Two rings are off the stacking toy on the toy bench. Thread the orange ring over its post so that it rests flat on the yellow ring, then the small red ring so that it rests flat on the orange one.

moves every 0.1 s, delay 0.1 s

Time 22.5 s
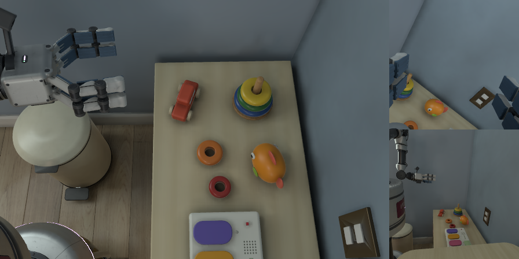C568 R473615323597514522526464410120e412525313

hold
R500503500
R500510500e500510500
R500518500e500518499
R500522500e500522499
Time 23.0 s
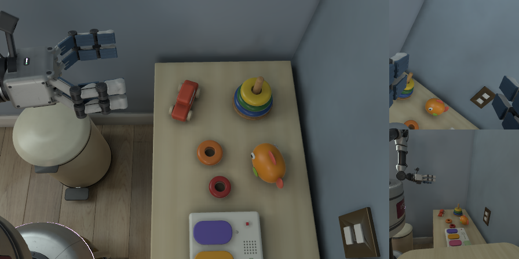C568 R473620323597514522526464410120e412529313

R500518500e500518499
R500512500e501513499
R500505500
hold
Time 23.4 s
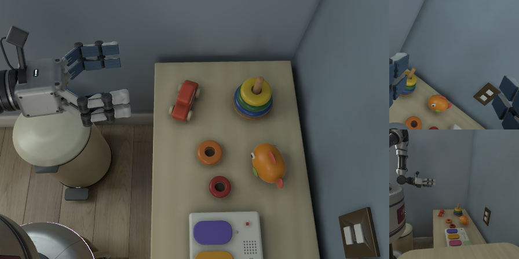C568 R473625323597514522526464410120e412534313

hold
hold
hold
R504509500501503502500
R510519499503506505495
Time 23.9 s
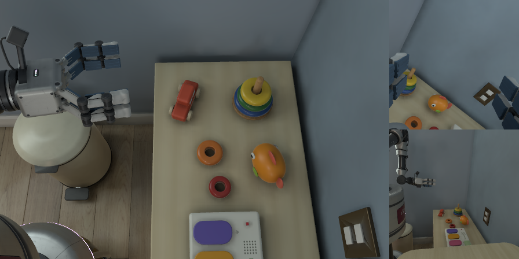C568 R473625323597514522526464410120e412535313

R516531499505509508500
R519538499506511509492
R520542498506512510500
R521543499506512511497
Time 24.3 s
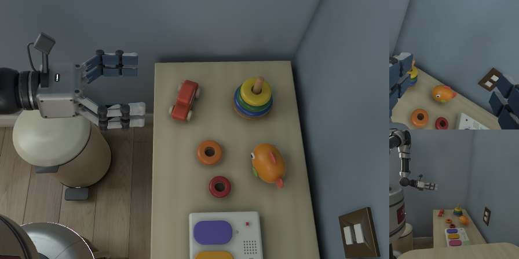C568 R480638323597523510516473405112e418543315

R521543498507512511500
R521543499507512511496
R520542499506512511500
R520541499506512511496
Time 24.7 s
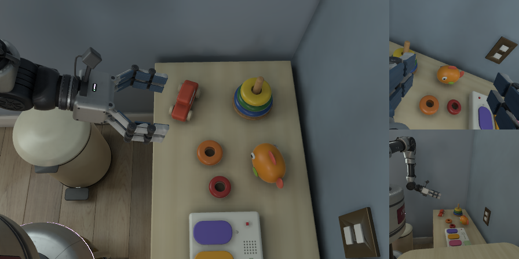C568 R489656322593537496502484401105e427552316

R521542498507512511500
R521542498507512511496
R520542498506512511500
R520542499506512511496
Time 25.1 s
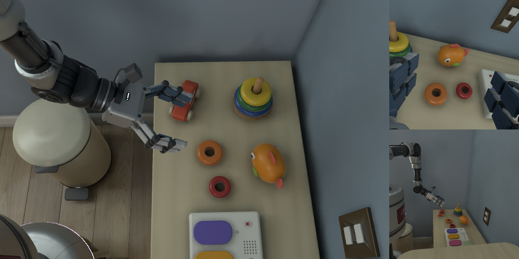C568 R498674321584551484486492401099e436562314

R520542499507512510500
R520542499507512510497
R518539499506511510500
R517535500506510509500
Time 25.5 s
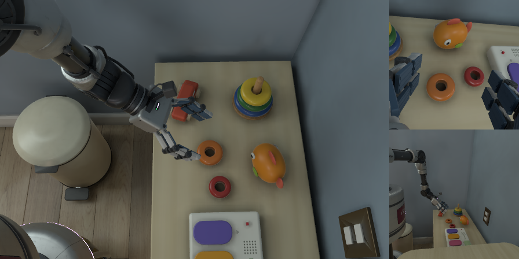C568 R506691321572564474469497405093e444575311

R513526500505507507500
R508517500503505504500
R504508500502502502500
hold
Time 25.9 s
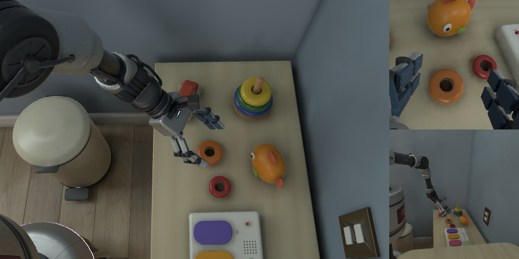C568 R511701321564571471459500409093e448582308

hold
R500500500500500500500
hold
hold
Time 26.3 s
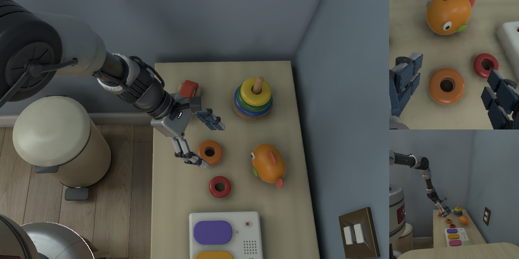C568 R511701321564572472459500409093e448582308

R504509499
R507519499500500500496
R507524498
R505521499500500500491
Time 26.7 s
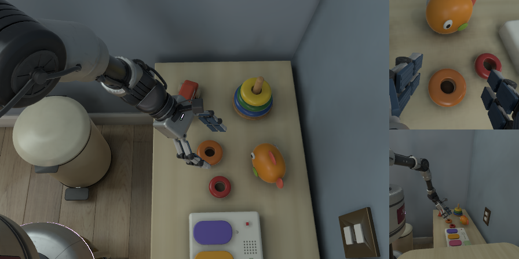C568 R513706320563572472459500409090e449589307

R503517500
R502514500500500500469
hold
R500502500
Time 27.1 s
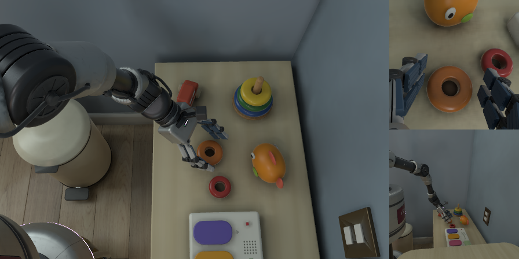C568 R514713320563572471459499409077e448596305

hold
hold
R500489501
R502477503500499500500
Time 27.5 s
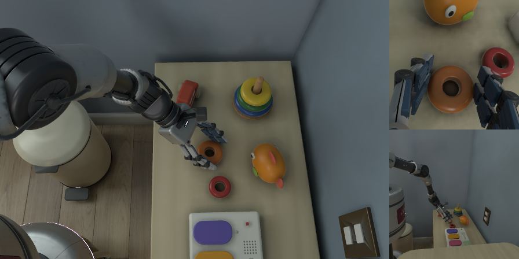C568 R514713320563572471459500409066e448595306

R506466508500495500500
R509464512500490500500
R514462518500486500500
R516464522500484500500
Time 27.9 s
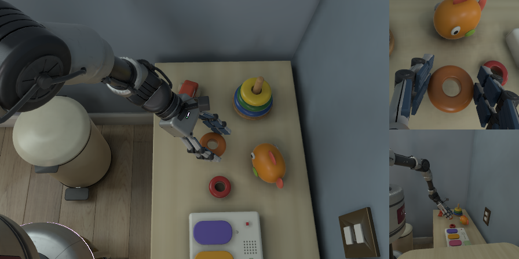C568 R517699324566572478468500405066e451579306

R518466523500483500500
R518467523500483500500
R519468525500483500500
R519471526500483500500
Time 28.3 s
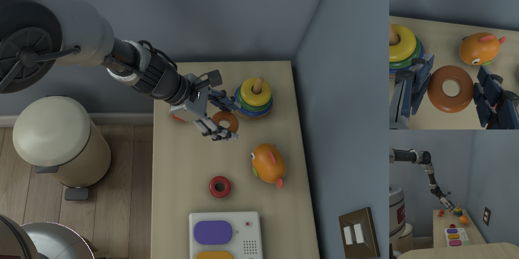C568 R524685333569572494492500400066e453567304

R520477527500483500500
R521481528500482500500
R522486531501482500500
R523491531501483500500
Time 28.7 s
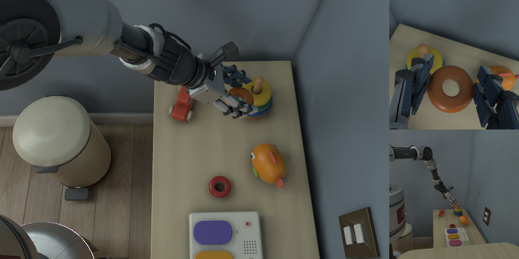C568 R532676345568572511517499401066e456564301

R523496531501484500500
R522499529500485499500
R516501523500489499500
R511502516501493500500
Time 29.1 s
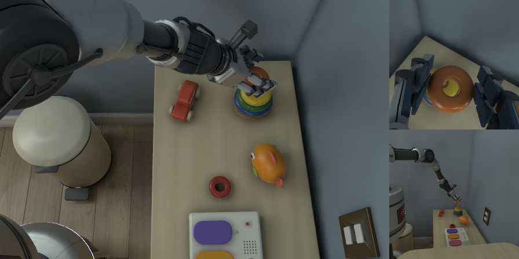C568 R541674357564572526538499408066e459571299

R506501508
hold
R500500501
hold
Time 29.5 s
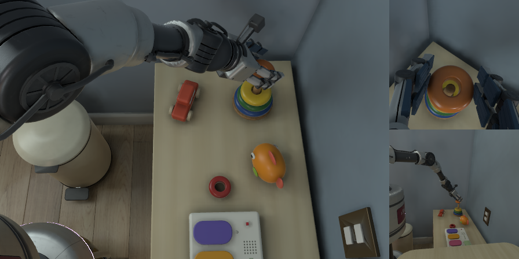C568 R544675360563572529542500409066e460573298

hold
R502504500
R504509499
R504514499
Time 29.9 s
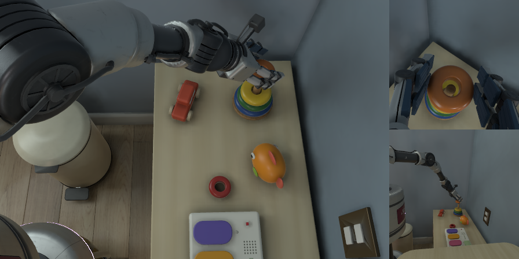C568 R544676359563572529542500409066e460575298

R502516500500499499500
R500520500
R500523500
R501525501
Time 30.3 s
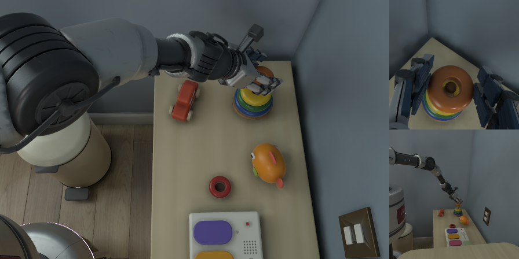C568 R545684359563572530542500409066e460584298

R500525501500500500500
R500521500
R500514500
R500508500
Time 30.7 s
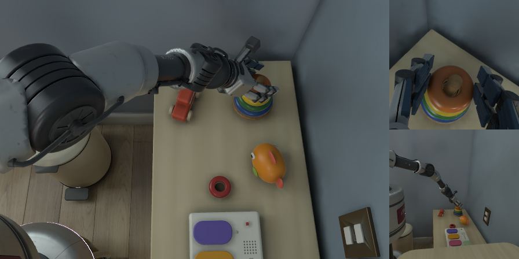C568 R545693359563572530542500409066e459594297

R500503501500500500521
hold
hold
R501499500
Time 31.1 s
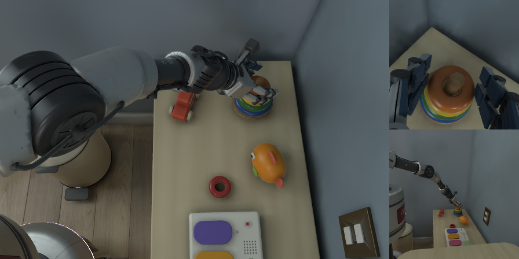C568 R545694360563572529542500409080e459596296

hold
hold
hold
R495491497
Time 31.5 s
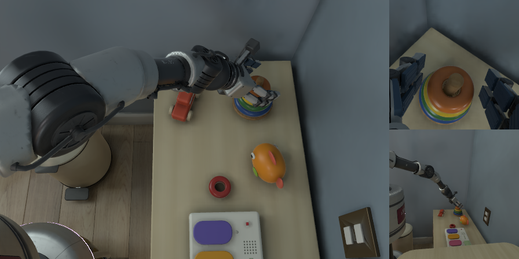C568 R545694359563572529542500409087e459596296

R489482493500501500500
R482476485500502500500
R478478476500505501495
R479488465500509501500
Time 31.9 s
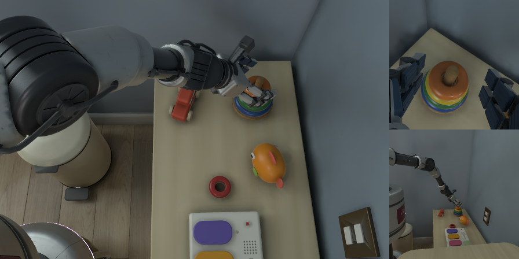C568 R539685354564572528540500408087e460577299

R482501456499513502492
R483512449499515502500
R486513449499515501497
R485514448499516501500
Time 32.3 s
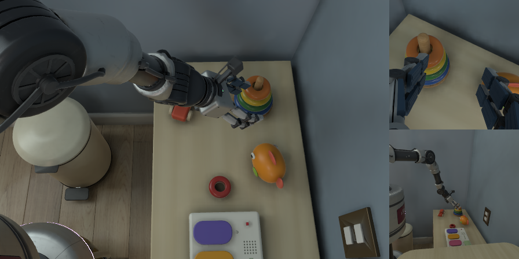C568 R531688335567573515522501402076e460569298

R486514450499516501497
R486515450500516502500
R486517451500515502500
R486518454499514501500
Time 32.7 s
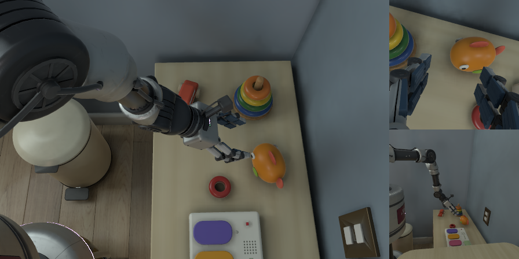C568 R526693315567574501500501400073e462569296

R487518459499513501496
R491515470499511501500
R494512478499508501500
R497506489
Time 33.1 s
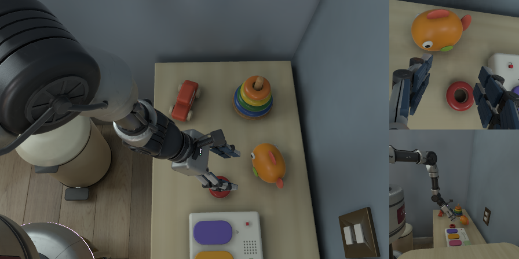C568 R521700302565575490485500401069e463572294

hold
hold
hold
R499510496
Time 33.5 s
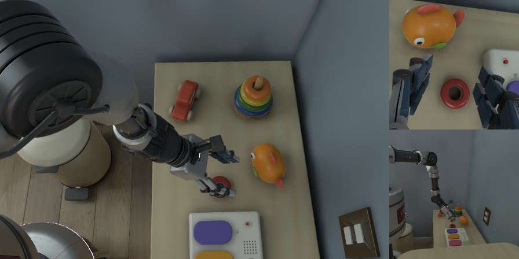C568 R521700301565575490484500401069e464573294

R498520492500501500500
R497525490
R498522493
R499518496
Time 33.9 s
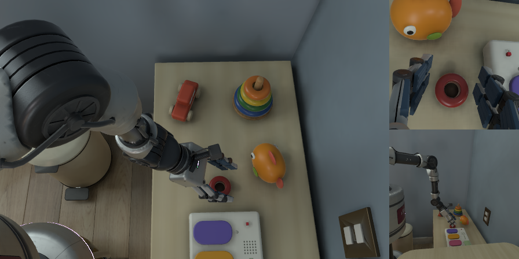C568 R520709298565575489483500401069e464581293

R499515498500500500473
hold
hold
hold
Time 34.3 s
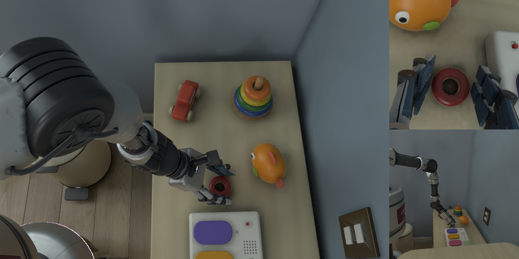C568 R520713297565575489483500401057e464584293

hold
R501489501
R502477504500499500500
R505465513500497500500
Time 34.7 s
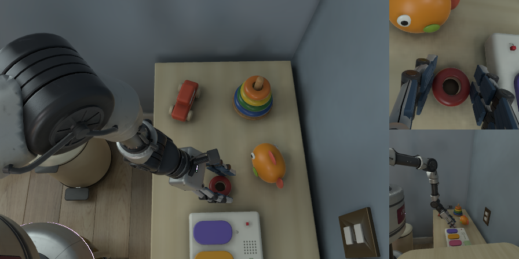C568 R520708298565575489484500401056e464580293

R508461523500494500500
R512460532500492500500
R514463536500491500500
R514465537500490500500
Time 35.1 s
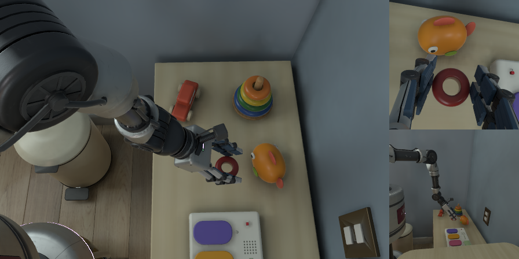C568 R524693309566575496494500400058e463567295

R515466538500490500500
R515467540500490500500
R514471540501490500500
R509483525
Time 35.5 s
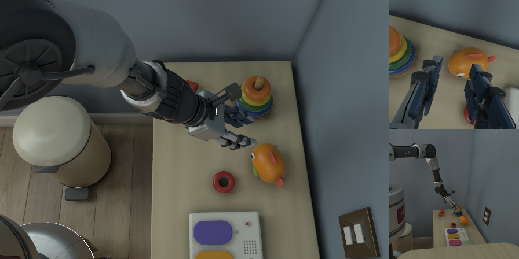C568 R531679325566575505508500400042e460558296

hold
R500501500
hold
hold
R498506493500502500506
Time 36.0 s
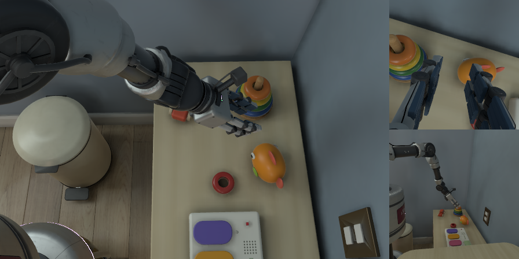C568 R531678328566575507510500400042e460558296

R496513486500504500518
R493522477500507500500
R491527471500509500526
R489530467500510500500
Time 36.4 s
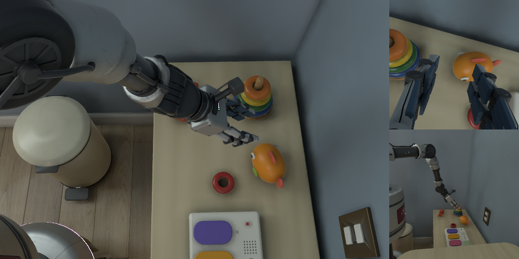C568 R529684321566575502503501400060e461563295

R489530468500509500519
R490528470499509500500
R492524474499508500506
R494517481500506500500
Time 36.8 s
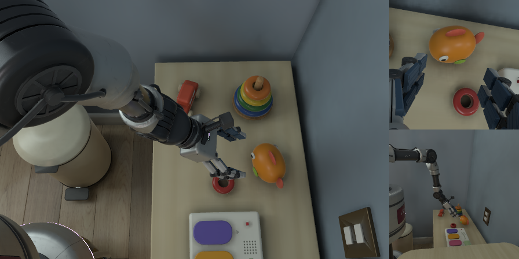C568 R525696308566575493490500401084e463571295

R496512487500504500500
R498506494
R499502498
hold
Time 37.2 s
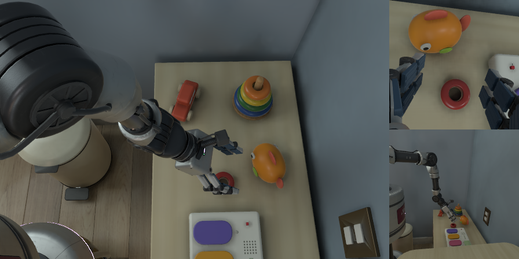C568 R524700304565575490485500401087e464574294

hold
R499510496
R498520492500500500495
R497525490
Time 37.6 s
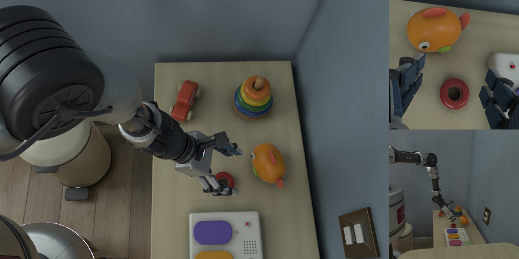C568 R523704302565575490485500401087e464577294

R498522493500500500483
R498518496
R499515498500500500467
hold
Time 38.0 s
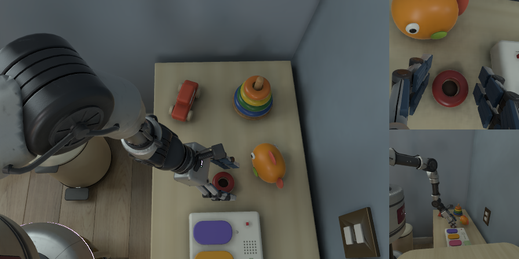C568 R522712300565575490485500401067e464584293

R500502500
hold
hold
R500489501
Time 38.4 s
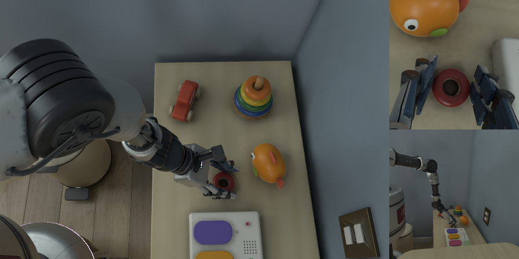C568 R522713300565575490485500401057e464585293

R501477504
R505466512500497499500
R507462520500494500500
R510461529500492500500
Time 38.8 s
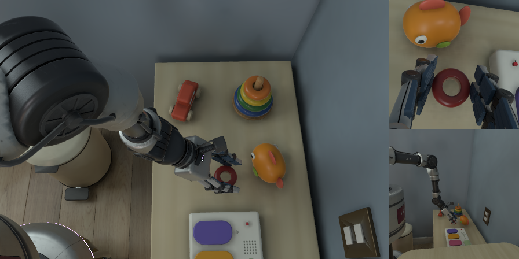C568 R524701304566575493489500401056e464574294

R512463535500491500500
R513465537500491500500
R513466536500491500500
R513467537500490500500
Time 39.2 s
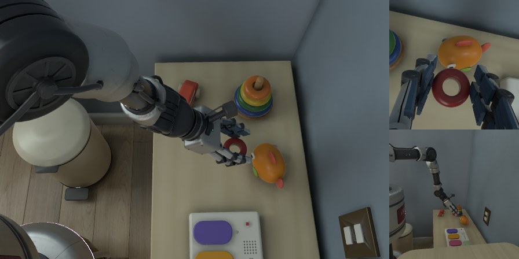C568 R529686319566575501502500400056e461563295

R514470540500490500500
R515475542501490500500
R516480545501490500500
R516488546500490500500
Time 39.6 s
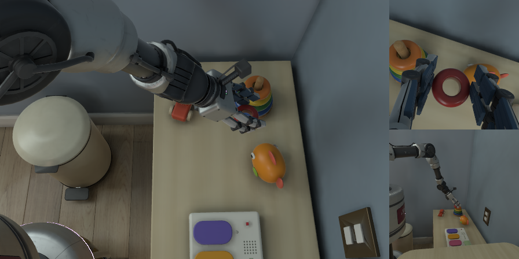C568 R535675336565575510516500401056e460559296

R517494548500490500500
R516499545500490499500
R515501541501491499500
R511502530501494500500
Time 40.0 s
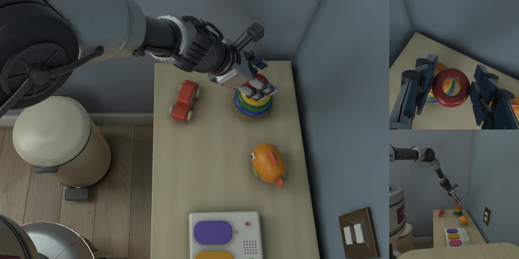C568 R542674354563575519529500404056e459570299

R507502521500496500500
R504501511
hold
hold
